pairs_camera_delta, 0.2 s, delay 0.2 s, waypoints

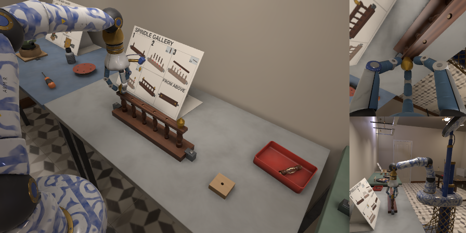R -212 -114 869, -3 77 63, -50 54 -68, 28, tips 0 -23 146, 21 11 146, -17 10 146. Base. Camera 616, 3 -77 -64

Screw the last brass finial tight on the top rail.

position x=+0 y=+1 z=-1 rotation rx=+1.4 ry=-32.0 rz=-26.7 grip=+2 thumb thumb_x=+0 thumb_y=-1 thumb_z=+0 index index_x=+0 index_y=+0 index_z=+0 middle middle_x=-2 middle_y=+1 middle_z=+0 | base forward=+0 left=+0 turn_left=+0.0
